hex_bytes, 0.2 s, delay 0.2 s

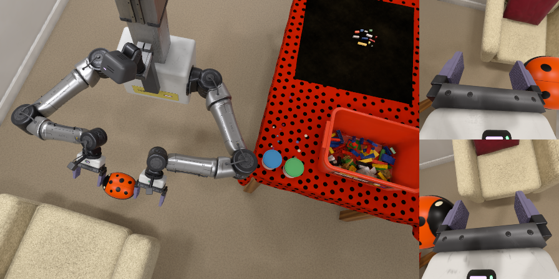R -434 1239 246, -23 64 -73, -95 0 31, 91. L -192 1239 170, -22 64 -74, -96 0 29, 91. Base. Camera 2187, 3 95 32, 100 -4 0

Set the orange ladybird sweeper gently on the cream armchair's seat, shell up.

8008008008008008000008008008008008008000008657F3800
